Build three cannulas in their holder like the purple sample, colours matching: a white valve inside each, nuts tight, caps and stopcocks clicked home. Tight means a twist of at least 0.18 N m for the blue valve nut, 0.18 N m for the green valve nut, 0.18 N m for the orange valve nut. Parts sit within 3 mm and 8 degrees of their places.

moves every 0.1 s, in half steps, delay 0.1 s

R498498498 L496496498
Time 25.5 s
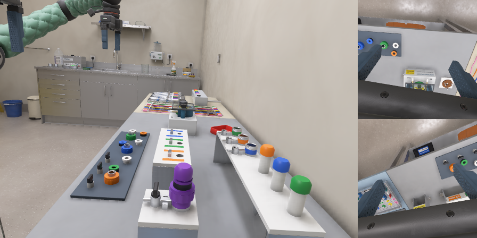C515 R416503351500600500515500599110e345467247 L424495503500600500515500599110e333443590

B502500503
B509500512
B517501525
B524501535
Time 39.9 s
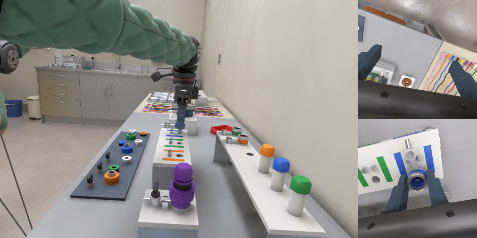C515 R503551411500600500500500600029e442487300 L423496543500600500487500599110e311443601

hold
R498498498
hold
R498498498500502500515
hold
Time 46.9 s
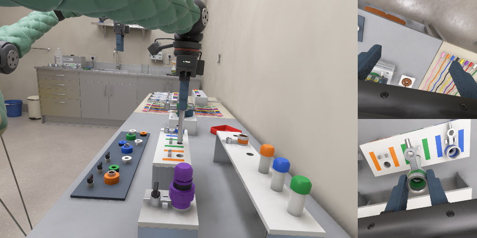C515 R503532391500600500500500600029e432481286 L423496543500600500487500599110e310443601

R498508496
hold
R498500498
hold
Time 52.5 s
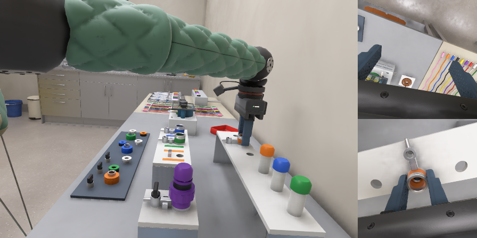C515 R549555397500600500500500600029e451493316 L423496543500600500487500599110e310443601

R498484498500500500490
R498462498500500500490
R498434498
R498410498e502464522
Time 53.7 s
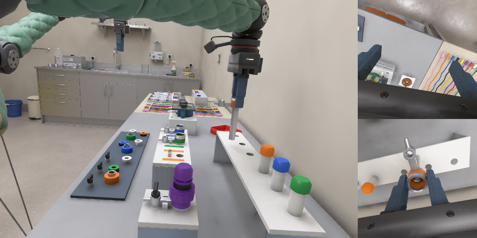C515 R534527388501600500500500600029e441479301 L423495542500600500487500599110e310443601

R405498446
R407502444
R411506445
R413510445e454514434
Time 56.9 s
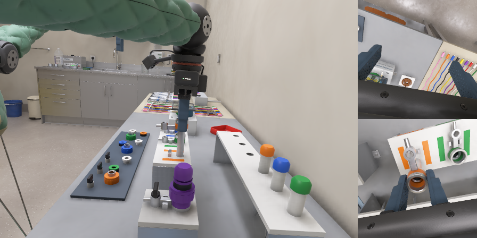C515 R504541371500600500501500600029e423486273 L423496543500600500487500599110e310443601

R498570498e510528505
R498550498e508518505
R498522498
hold
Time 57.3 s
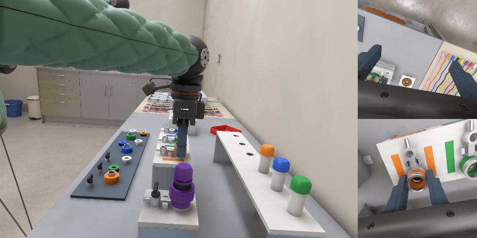C515 R504555370500600500501500600029e424491272 L423496543500600500487500599110e310443601

hold
hold
R498498500500500500514
hold
hold
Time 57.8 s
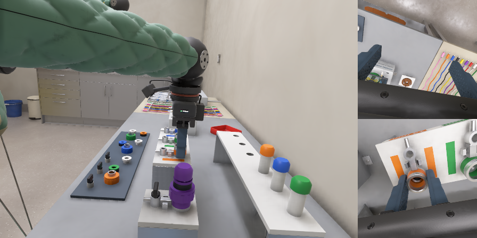C515 R504555371500600500501500600043e424491272 L423496543500600500487500599110e310443601

hold
R498494498
R498474498
R496456500
R481452508
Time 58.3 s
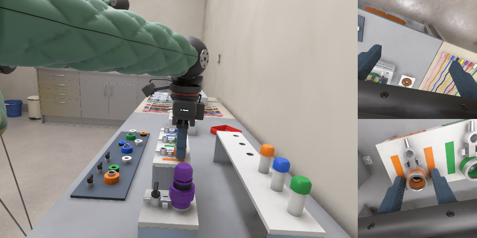C515 R504552371500600500501500600043e423490272 L423496543500600500487500599110e310443601

R461466517
R438486531
R420502545e505498506
R412514554e509496511
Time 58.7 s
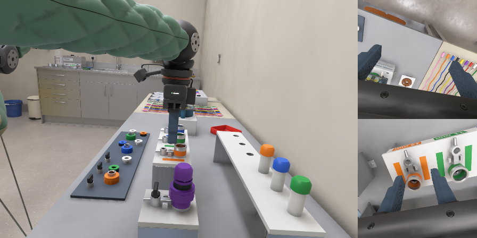C515 R494547376500600500501500600043e422488271 L423495543500600500487500599110e310443601

R413520558
R417528563
R421534565
R424540569502498502500e533510537
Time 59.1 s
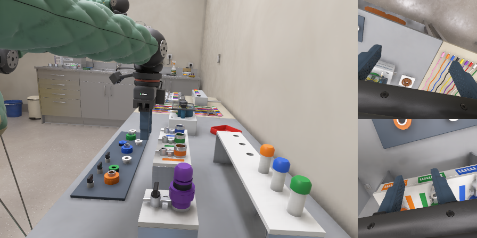C515 R477552389501600500501500600043e425489275 L423495543500600500487500599110e311443601

R434544570e538510543
R444550571e545514554
R455554564500500500500
R472548547
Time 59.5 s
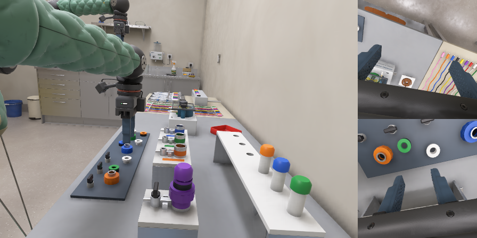C515 R464562403500600500500500600043e433491284 L423495543500600500487500599110e311443601

R486536527
R493518513
R496506502
hold
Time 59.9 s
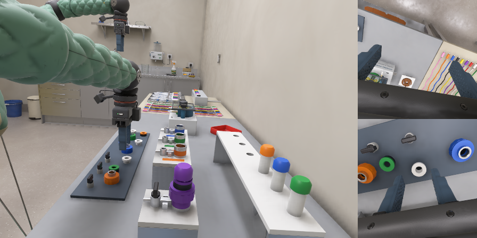C515 R462569409500600500500500600043e436493287 L423496543500600500487500599110e311443601

hold
hold
hold
R500498498
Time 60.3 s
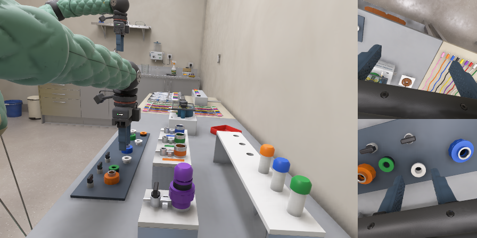C515 R462569409500600500500500600043e436494287 L423496543500600500487500599110e311443601

hold
R500498496
hold
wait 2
R504520502
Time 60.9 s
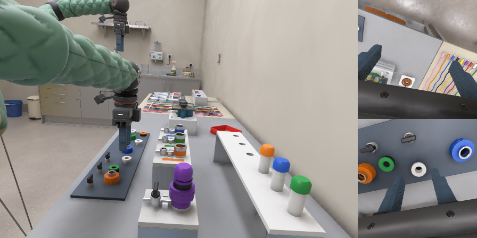C515 R462569409500600500500500600043e436494287 L423496543500600500487500599110e311443601

R508542501
R506550501
R500542500
R498522498e507510509
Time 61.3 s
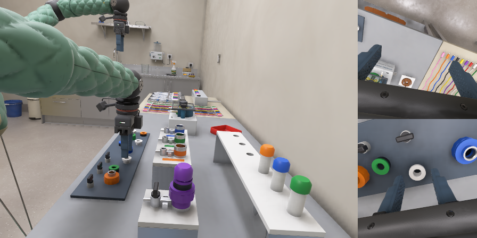C515 R463577410500600500500500600043e437499288 L423496543500600500487500599110e311443601

R496506496
hold
hold
R500498500500500500460
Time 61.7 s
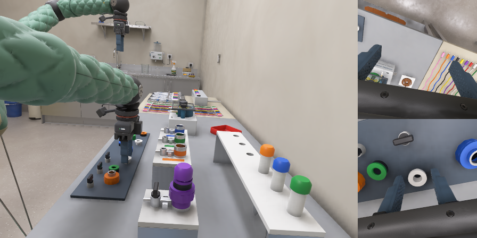C515 R463580409500600500500500600043e437498288 L423496543500600500487500599110e311443601

R500498500500500500460
R500498498500500500460
hold
R498494498
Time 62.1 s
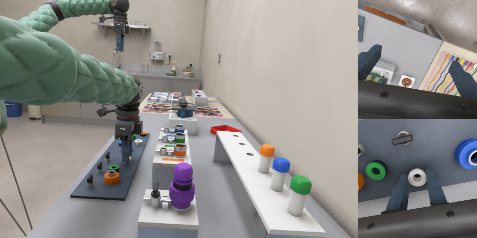C515 R463580409500600500500500600027e437498289 L423496543500600500487500599110e311443601

R500474498
R504450496
R517426488
R532414481e492466495
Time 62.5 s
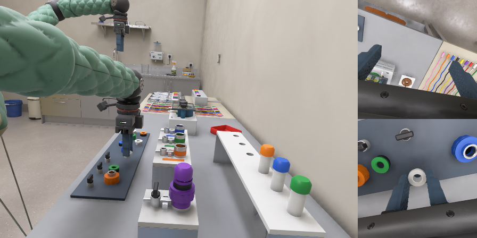C515 R465571409500600500500500600027e436495287 L423496543500600500487500599110e311443601

R548410474e489462493
R562416469e492468497
R571428466e494480497
R577438463e496482498
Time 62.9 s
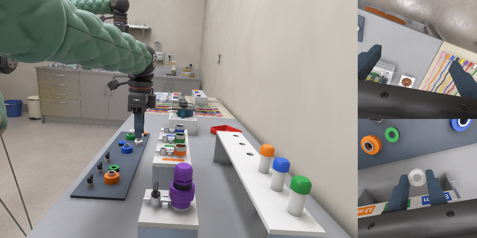C515 R477554403500600500500500600027e433488285 L423496543500600500487500599110e311443601

R583444459
R585452459
R585464459
R579476461
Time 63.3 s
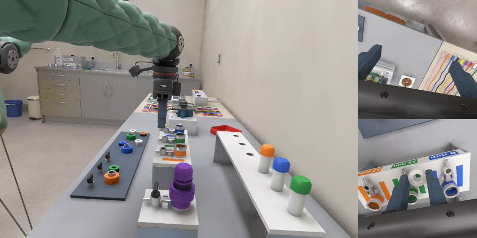C515 R495545395499600500500500600027e433485285 L423496543500600500487500599110e311443601

R556494471
R534508481
R515510491
hold
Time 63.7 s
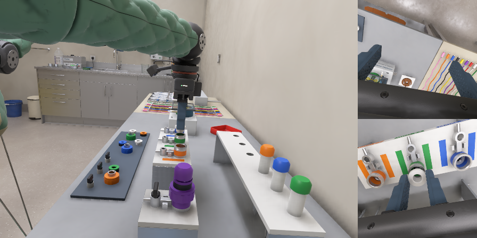C515 R504545391500600500500500600027e433487285 L423496543500600500487500599110e310443601

hold
hold
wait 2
R498500496
R498502496
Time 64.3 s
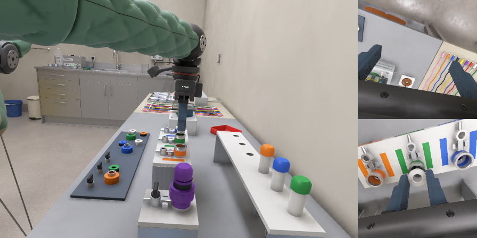C515 R504545391500600500500500600027e433487285 L423496543500600500487500599110e310443601

R498506498
R498508498e507502509
R498508498
R498508498
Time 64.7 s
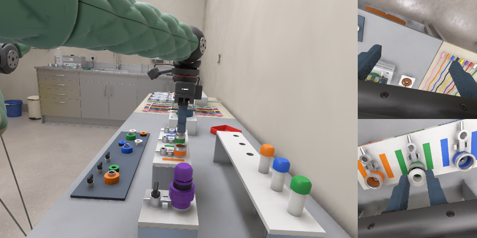C515 R504547391500600500500500600027e433487285 L423496543500600500487500599110e310443601

R498514498
R498518498
R498522498
R500526498
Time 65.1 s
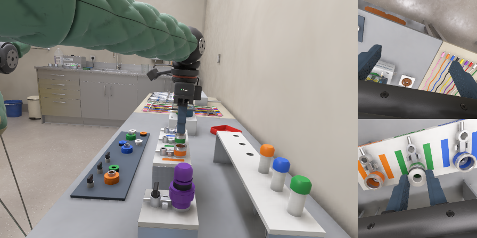C515 R503547391500600500500500600027e433487285 L423495543500600500487500599110e311443601

R500522498
R500528498
R500530498
R500530496
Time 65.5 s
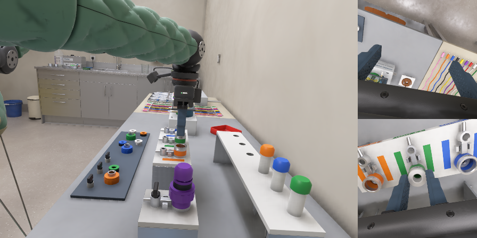C515 R504549391500600500500500600028e434488285 L423496543500600500487500599110e311443601

R498532496
R498534496500500500500
R500500498
hold
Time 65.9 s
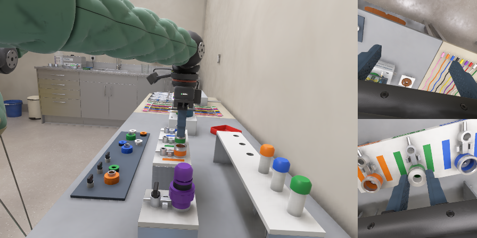C515 R504549391501600500500500600027e434488285 L423496543500600500487500599110e311443601

hold
hold
hold
hold
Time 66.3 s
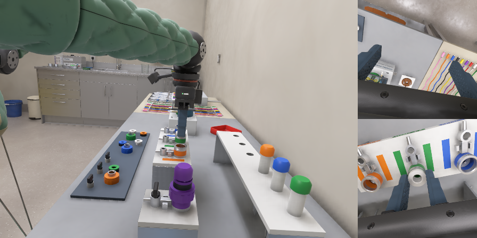C515 R504549391500600500500500600027e434488285 L423496543500600500487500599110e311443601

R498500498
R498500498500500500516
hold
hold
hold
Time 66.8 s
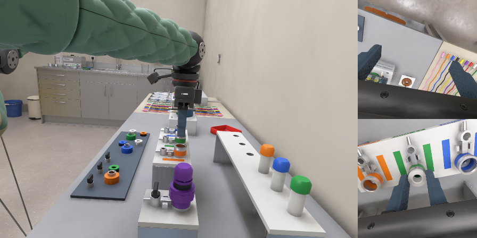C515 R504550391500600500499500600041e434488285 L423496543500600500487500599110e310443601

R498494498
R494476503
R489458511
R475456534
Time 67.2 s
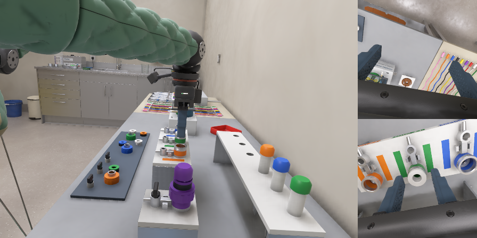C515 R503547391500600500500500600043e434487286 L423495543500600500487500599110e310443601

R461468560e521482536
R451486579e531486552 L498498498
R445498589e535492559
R444510591e535500559
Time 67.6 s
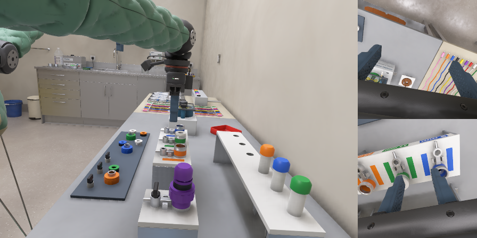C515 R495542405500600500499500600043e438483294 L423496543500600500487500599110e310443601

R442514591e535502561
R443520587e536504565
R442522589e536506569
R443526587e537510575
